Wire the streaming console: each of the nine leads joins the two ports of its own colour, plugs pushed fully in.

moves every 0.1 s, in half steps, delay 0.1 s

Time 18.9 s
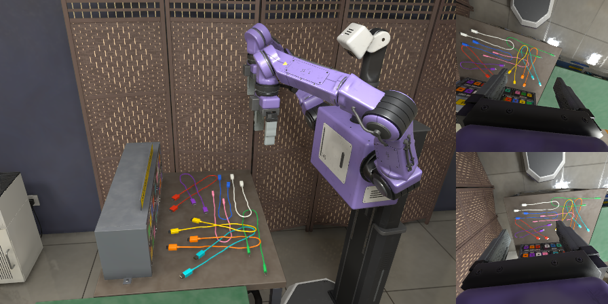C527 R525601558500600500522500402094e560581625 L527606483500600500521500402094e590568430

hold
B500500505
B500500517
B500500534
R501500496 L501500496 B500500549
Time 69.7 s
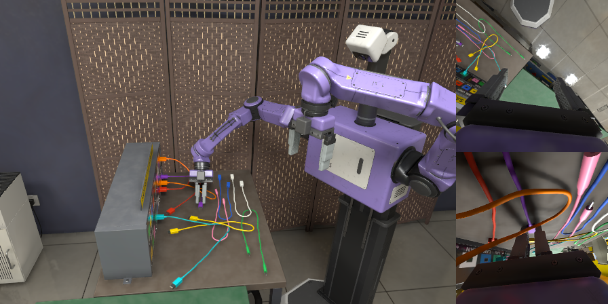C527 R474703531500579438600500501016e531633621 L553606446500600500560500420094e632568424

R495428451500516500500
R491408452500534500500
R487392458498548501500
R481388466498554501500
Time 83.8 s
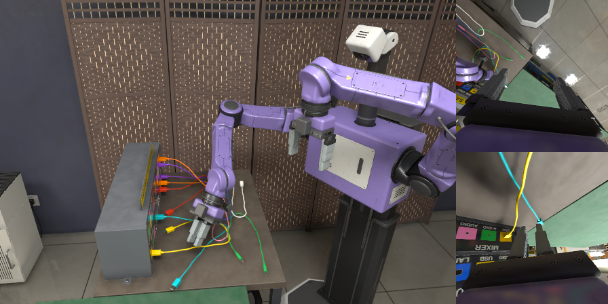C527 R476686455465579449582500443019e502618563 L553606446500600500560500420094e632568424

R574502510499432498500e501514544
R574502510500430500500e501522537
R575502512499430498500
R573502513500430500500
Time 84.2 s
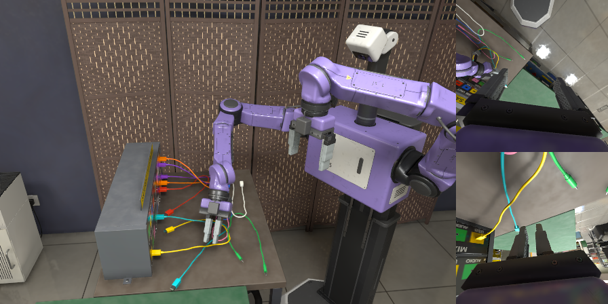C527 R490687457488579439598500481019e502620571 L553606446500600500560500420094e632567424

R574502515500432500500
R572506515500432500500
R566508515499434498500e501530496
R552524513499448498500e499536490
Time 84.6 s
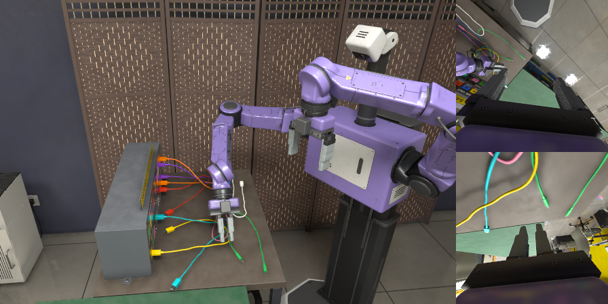C527 R503687459514579440597500523019e502624574 L553606446500600500560500420094e632567424

R537536510500466500500
R520532504500484500500
R509518501
hold
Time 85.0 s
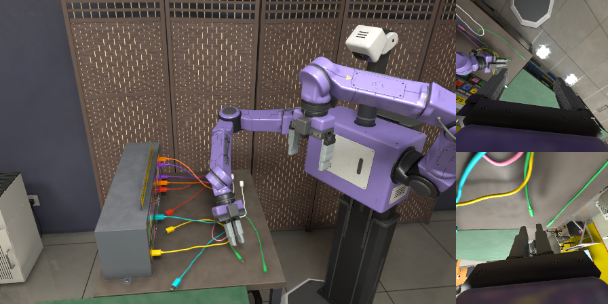C527 R510692461529578445588500547019e502629572 L553606446500600500560500420094e632568424

hold
hold
R501522502
R502542499501500502500
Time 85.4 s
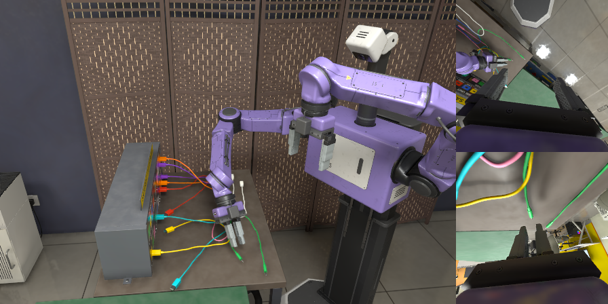C527 R510693461530578445588500547019e502629572 L553606446500600500560500420094e632568424

R504554499
R505546494
R503532497
R503518497500500500481
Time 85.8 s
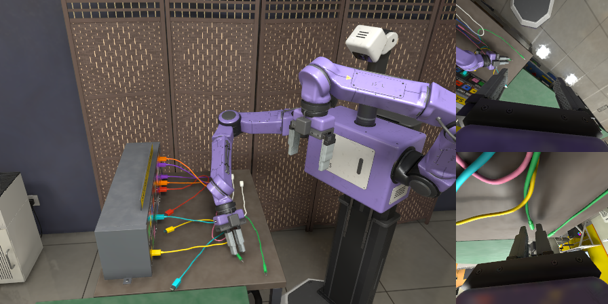C527 R511701461529579446588500547019e502632570 L553606446500600500560500420094e632568424

R500506500
hold
hold
R499498498
R502478487500504500500
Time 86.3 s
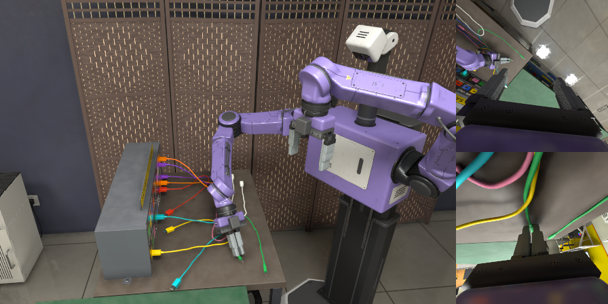C527 R511703460529579445588500547008e502633570 L553606446500600500560500420094e632568424

R502454474500510500500e498482486
R492438469500530500500e497462490
R480438471500550500500e499448496
R469446476500566500500e500442500
